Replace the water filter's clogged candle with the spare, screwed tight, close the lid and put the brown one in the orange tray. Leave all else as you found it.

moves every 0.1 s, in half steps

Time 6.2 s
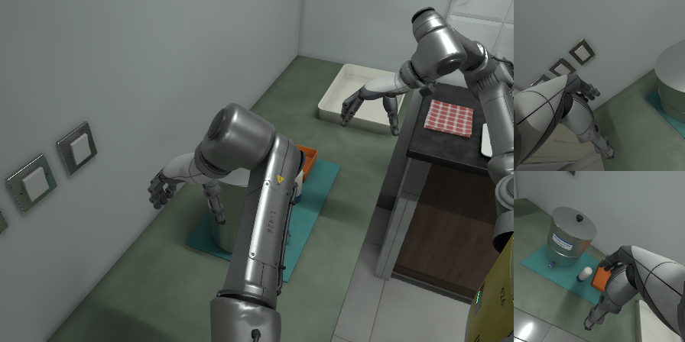C541 R569645456500600499410500544104t509490633i525612635m507613635r489613631e655631491 L469640383500600500590500456104t509510633i525388635m506387635r489387631e498625290

R502498496 L502498496
R502494496 L502494496
R502484496e495488502 L502484496e498488504
R501468498e496470500 L502468496e499472502
R502454496e493460501 L502454496e500460504
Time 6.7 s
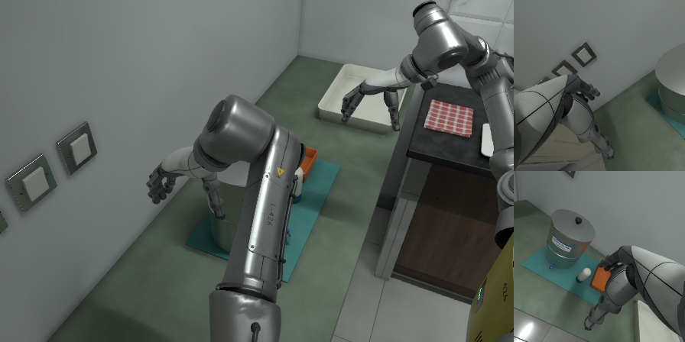C541 R569641456500600499410501544104t509490633i525612635m507613635r489613631e655628491 L469635383500600500590500456104t509510633i525388635m506387635r489387631e498622290

R502448496e488460501 L502448496e500456504
R502448496e490458502 L502448496e500456504
R501450498e493458501 L502452496e500456504
R502458496e495462502 L502458496e498462504
R502458496e495460502 L502456496e498460504
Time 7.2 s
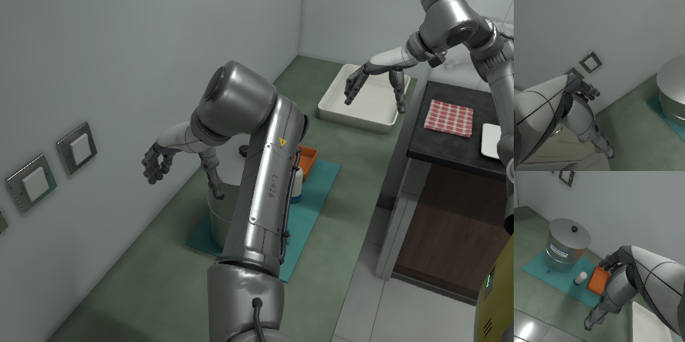C541 R569628456500600499410501544104t509490633i525612635m507613635r489613631e654616491 L469623383500600500590500456104t509510633i525388635m506387635r489387631e498610290

R502452496e495456502 L502452496e498456504
R502448496e493454501 L502450496e501454503
R502456496e496458500 L502456496e499458502
R502460496e497460501 L500460496e499462502
R501466498e499462502 L499466497e497466501
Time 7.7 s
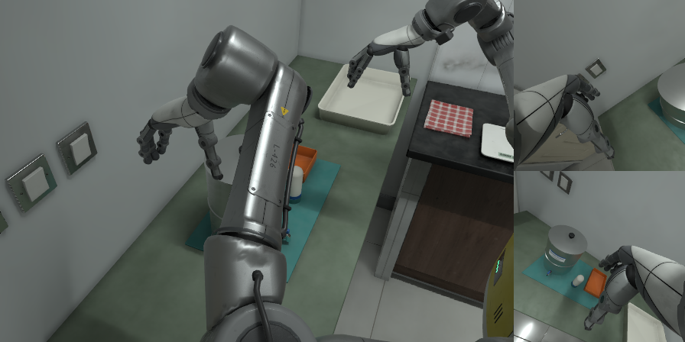C541 R569617456500600499410500544104t509490633i525612635m507613635r489613631e654605491 L469611383500600500590500456104t509510633i525388635m506387635r489387631e498598290

R501478498e499474502 L502478496e497476501
Re497490501
R502498496
hold
hold
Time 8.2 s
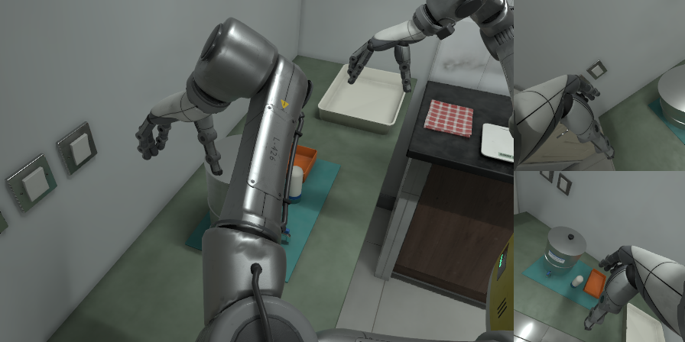C541 R569615456500600499410500544104t509490633i525612635m507613635r489613631e655601491 L469610383500600500590500456104t509510633i525388635m506387635r489387631e498595290

hold
B502497502
B507488510
B515474521
R499502506 B523462530
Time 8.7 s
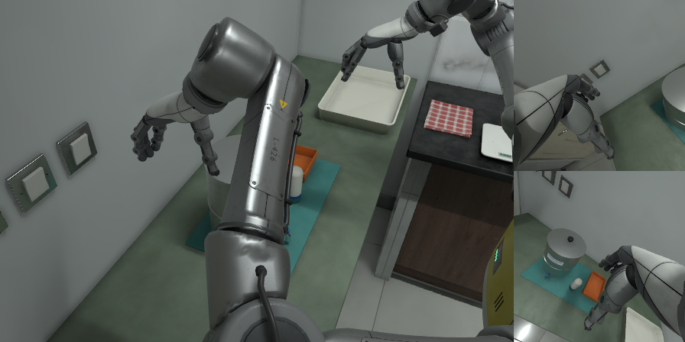C541 R564614459500600500409500541104t509490633i525612635m507613635r489613631e650601498 L467609382500600500592500460104t509510633i525388635m506387635r489387631e499595292

B527456535
B528455537
B526458534
B520468526
B511482515
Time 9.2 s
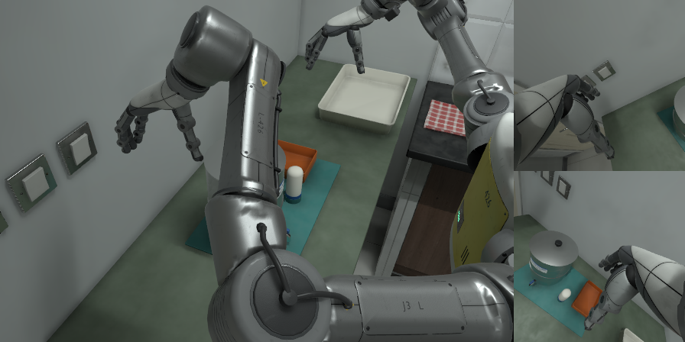C541 R546616477500600499405501530104t509490633i525612635m507613635r489613631e627601523 L459610391500600499595499470104t509510633i525388635m506387635r489387631e502595300

hold
hold
hold
hold
hold
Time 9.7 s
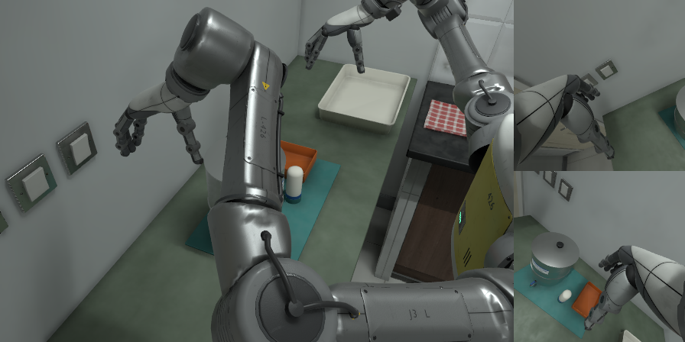C541 R547615475500600499405500530104t509490633i525612635m507613635r489613631e626601524 L460610388500600500596500471104t509510633i525388635m506387635r489387631e502595301

hold
hold
hold
hold
L502498496
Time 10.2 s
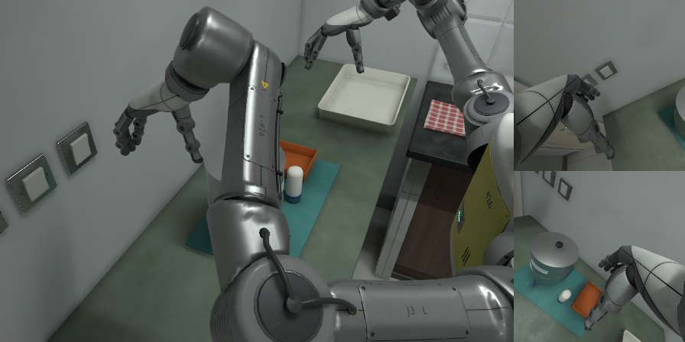C541 R546615476500600499405500530104t509490633i525612635m507613635r489613631e626601525 L460610389500600500596500471104t509510633i525388635m506387635r489387631e502595301

hold
Rr500498500
Rr499479500 L503498497
Ri501500500r499445485
Rr500437458
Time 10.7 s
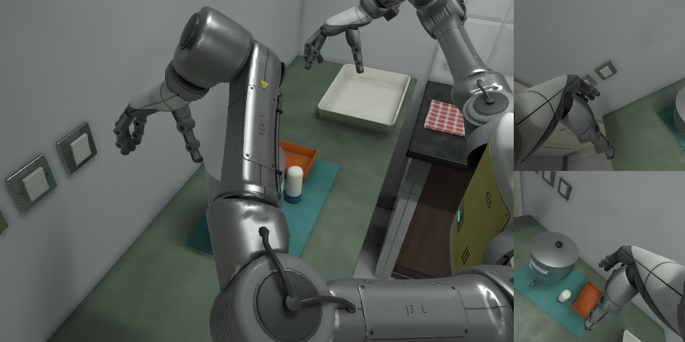C541 R546615476500600499405500530104t509490633i525612635m507613635r487573626e626601525 L460610389500600500596500471104t509510633i525388635m506387635r489387631e502595301

Rr501454444
Rr502483456
hold
Rr501500493
R503500499t501504501i500498501m500498500 L504500500t500498501i500502501m500502500r500502500
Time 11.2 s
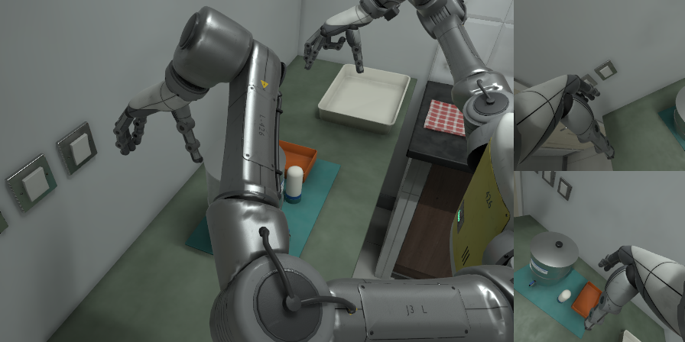C541 R546615476500600499405500530104t509490633i526612635m507613635r490543572e626601525 L459610389500600500596500471104t509510633i525388635m506387635r489387631e502595301

R501510512500504500500t501507501i500494501m500495500 L514512517500504500500t501495501i500505501m500505500r500505500
R499522528500510500500t502510500i500491500m500492500 L526526540500506500500t501492501i500508501m500508500r500508500
R495534546500514500500t502510500i500492499m500490500 L539542565500510500500t502490500i500508499m500510500r500510500
R494544558500516500500t502510500m500489500 L547550580500512500500t502490500i500504498m500511500r500511500
R494548563502518501500t502510500i500495499m500489500 L549554586500512500500t502491500m500511500r500511500
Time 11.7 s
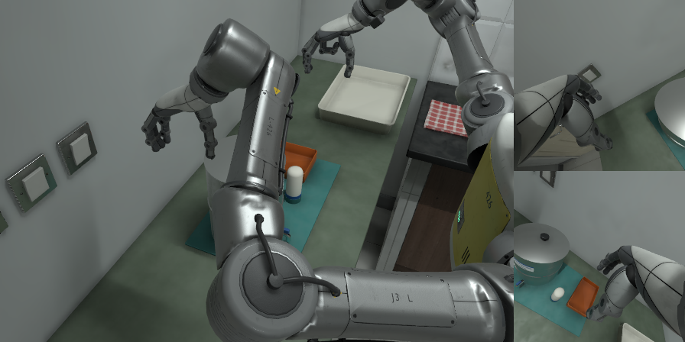C541 R545624487501600499408501540079t511505634i526601635m506599635r490543571e634601524 L468619404500600499593500464080t511497634i525400636m506401635r489400631e500599309

R494548563502518501500t502511500i500493500m500489500 L549554586502512501500t501491500i500503499m500511500r500511500
R492548562501518503500t501509500i500490500m500489500 L550552584502514501500t502490500i500506500m500511500r500511500e492524567
R492548562501520503500t501504500i500494500m500495500 L549552581500514500500t502490500i500510500m500511500r500511500e496522564
R495548561502520501500t500502500i500494500m500496500 L549552581501512498500t502490500i500511500m500511500r500511500e498526569
R493548560502518501500t500499500i500499500m500499500 L550554584503512499500t501491500i500511500m500505500r500505500e500530572
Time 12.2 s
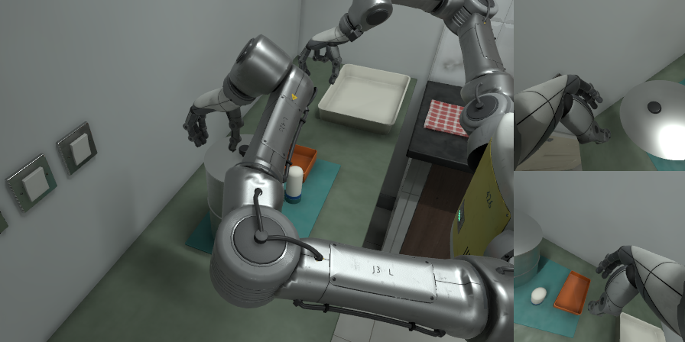C541 R542637504501600499416501555059t513514634i526590635m506588635r490543571e643599523 L480634427501600499588499453052t513482634i525411635m506418635r489417631e498605326

R491546559502518501500t500506499i500496500m500496499r500501499 L550554584502512501500t500498500i500511500m500504500r500504500
R493542554501516503500t500501500i500498500m500499500r500501500 L547552580502512501500t500498500i500505500
R496534544501514503500t500503500i500497500m500498500 L541544569502512501500t500501500i501500500m500501500
R498526534502512501500t500498500m500501500r500500501 L535536553502508501500t500493499i500502500m500502500
R498518523502508501500 L524524535502506501500t500499500i500502500m500501500
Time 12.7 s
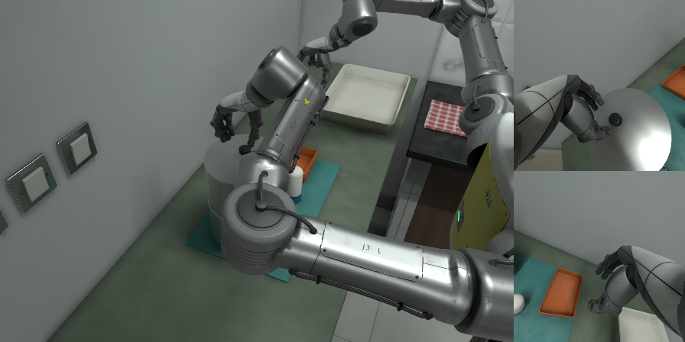C541 R540647517500600500424500565054t513516634i526587635m506586635r490544571e644601523 L491646446500600499584500445042t514478634i525419635m506420635r489420631e499612343

R498512514500506500500t500498500 L515514520t500496500m500501500
R499504506 L509506509t500501500m500499500
Lt500501500
R503498497502500501500 L501498498
hold
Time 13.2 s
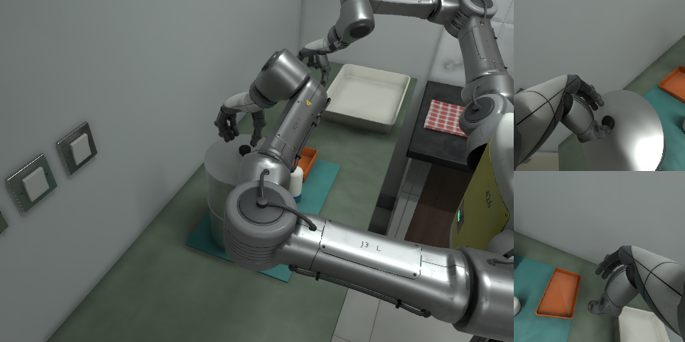C541 R540649519500600500425500566056t513515634i526587635m506587635r490544572e644601523 L492648449500600500583500444042t514478634i525420635m506420635r489420631e500613346

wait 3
R502496496
R502494495 L503496493
hold
R502496495
hold
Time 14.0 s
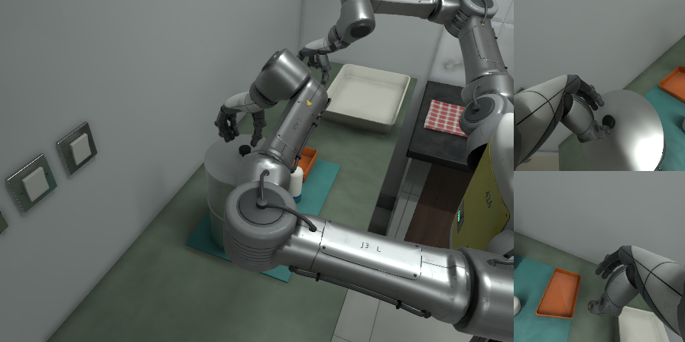C541 R540648518500600500425500566056t513515634i526587635m506587635r490544572e644601523 L492647448500600500583500444042t514478634i525420635m506420635r489420631e500613346

hold
L504518495t500499500i500502500m500502500r500502500
L503536493t501496500i500505500m500505500r500505500
L503542493r500505500
L502534495t501496500i500505500m500505500r500505500e499518502
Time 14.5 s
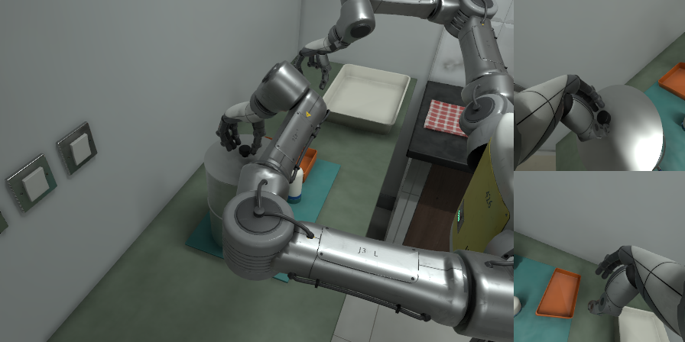C541 R540648518500600500425500566056t513515634i526587635m506587635r490544572e644601523 L492654448500600500583500444034t514475634i525425635m506424635r489424631e499617345

L502520496500502500500t501497500
Lt500499500i500501500m500501500
L502500496t500493499i500504499m500502499
Lt500499500i500502500m500503500r500502500
Li500504500m500505500r500505500
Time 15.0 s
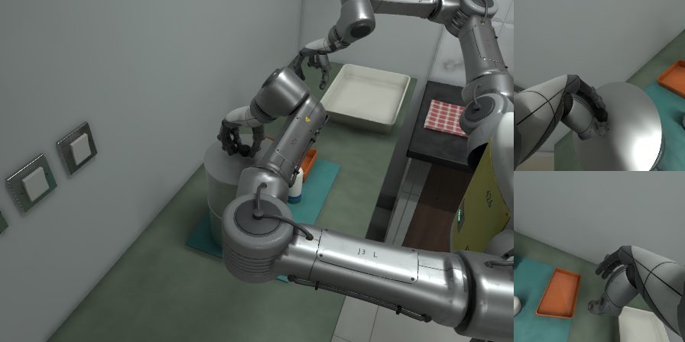C541 R540648518500600500425500566056t513515634i526587635m506587635r490544572e644601523 L492656448500600500583500444027t515471634i525429635m506428635r489427631e499618345

Lt500503500i500499500
Lm500502500r500505500
Lt500493499i500503499m500501499r500504500
Lt501487498i499507499m500502499
Lt501488498
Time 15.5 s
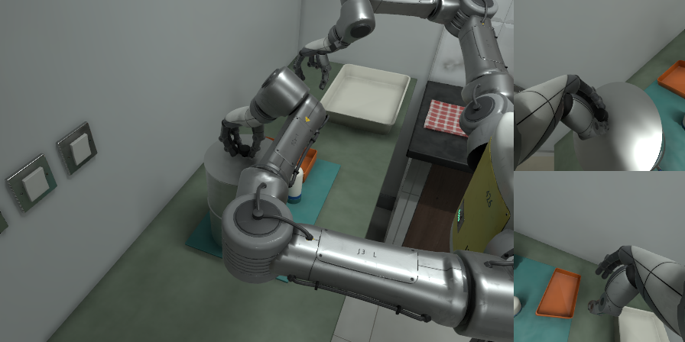C541 R540648518500600500425500566056t513515634i526587635m506587635r490544572e644601523 L492656447500600500583500444024t515470634i525430635m506430635r489434631e499618345

Lt500493498i500504499
Lt500492498i500505499m500503499
Lt500490497i499506498m500504498
Lt500489497
Lt501488497i499507498m500505499r500501500
Lt500488497
L502494496t500487497
L502482496t500487497i499508498
L502464496t501486497m500505498
L501438494t501485497i499509498m500506498r500501500
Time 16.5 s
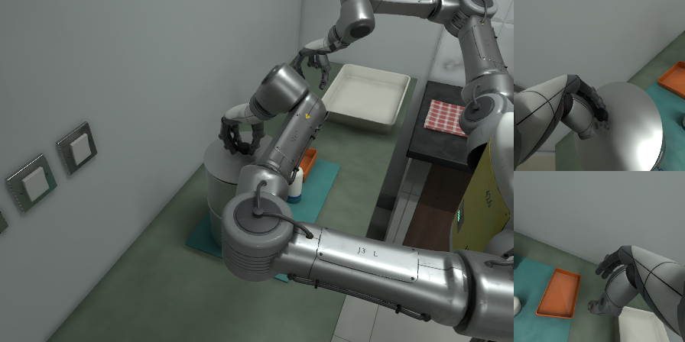C541 R540648518500600500425500566056t513515634i526587635m506587635r490544572e644601523 L492653447500600500583500444023t515470634i525431635m506431636r489435631e499616345

L498422484t501484496i499510498
L487438450t501483495i499511497
R499498493 L475464414t501482494i498512496m500508497r500501500e486484424
R484498471 L464486394t501482494e484498403
R467498446 L461494391t501482494e488506398
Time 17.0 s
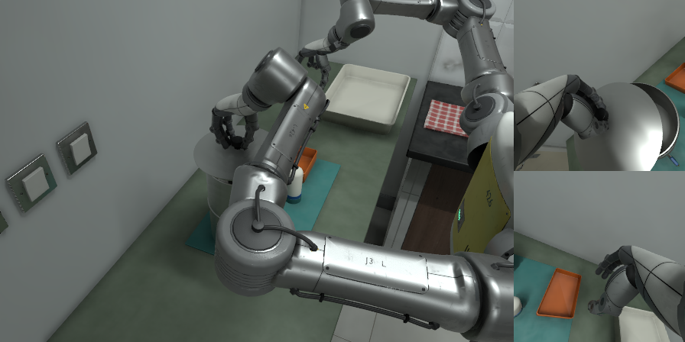C541 R539648517500600500425500566056t513515634i526587635m506587635r490544572e642603524 L487641433499600500583501444022t515469634i525431635m506431635r489437631e497610330

R449500427 L463500391t501481495e494510401
R440502414 L465500392t501481495e500508402
R437500406 L465498392t501481495m500507498e506508399
R437500402 L465498392t501481495e511510402
R437498402 L466496390t501481495e517506403
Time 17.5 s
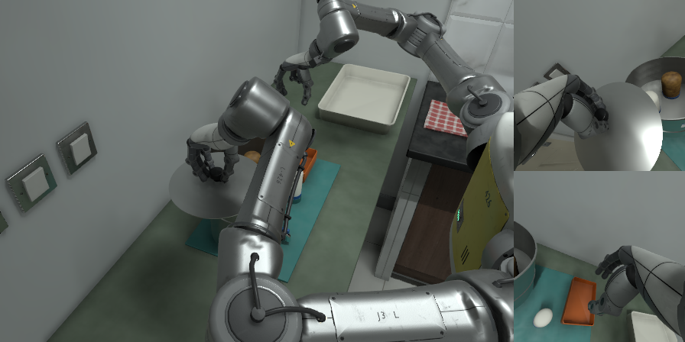C541 R524649495500600499425500567056t513515634i526587635m506587635r490544572e613617526 L478641406500600500583500444022t515469634i525431635m507431636r489437631e498612303

R437500402 L466498390t501481495e523504405
R438500404e382496465 L465498392t501481494e528502407
R437502406e392474458 L465498392t501481494e533502412
R439500407e399468452 L467496393t501481494e538502410
R442500410e405468447 L466496395t501481494e539502417
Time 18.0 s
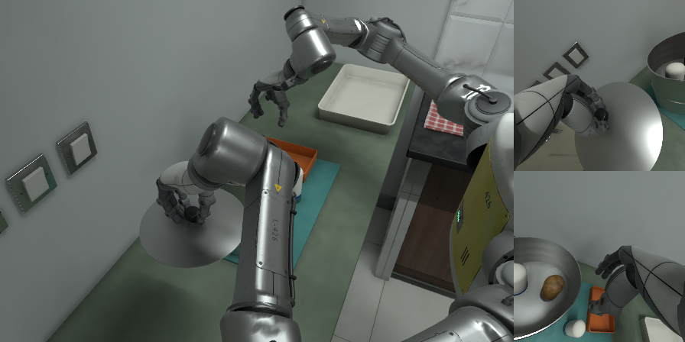C541 R506650470501600500425501567056t513515634i526587635m506587635r490544572e583616517 L468641377500600500583500444022t515469634i525431635m507431636r489437631e506613277

R448500420e422470450 L467498398t501481494e541500424
R459500436e439468455 L469498403t501481494e541498433
R473500457e459480469 L475498419t500481494e535496450
R485498474 L480494436t500481494e527496464
R494498489 L488496458t500481494e519494478
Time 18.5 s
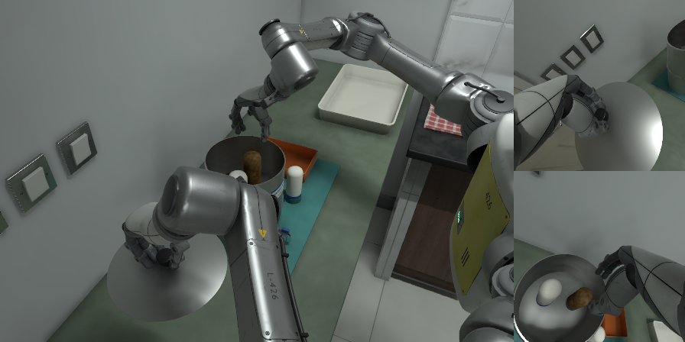C541 R496650455501600500425500567056t513515634i526587635m506587635r490544572e569609507 L460641354500600500583500444022t515469634i525431635m507431636r489437631e517612260

L494496475t500481494e509498489
L499496488t500481494
Lt500481494
Lt500481494
Lt500481494
Lt500481494
Lt500481494
L503498503t500481494
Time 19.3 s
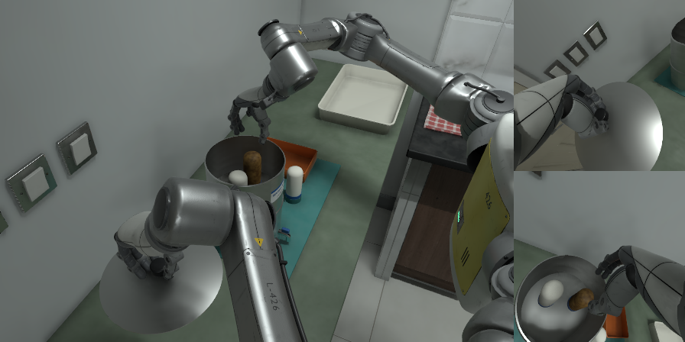C541 R496650455500600500425500566056t513515634i526587635m506587635r490544572e568609506 L459641350500600500583500444022t515469634i525431635m507431636r489437631e519611258

R505500504 L505498504t500481494
L505496504t500481494
Lt500482494
Lt500482494
Lt500481495
